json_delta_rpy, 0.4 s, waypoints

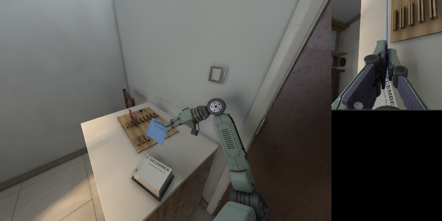R 684 93 197, 3 81 -58, 58 -49 -65, 1. Base. Camera 245 18 552, 85 17 -50, 20 -98 0

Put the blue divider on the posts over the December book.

{"arm": {"position": {"x": -98.3, "y": -20.4, "z": -29.1}, "rotation": {"roll": 13.6, "pitch": 21.9, "yaw": 6.8}, "grip": 0.00}}
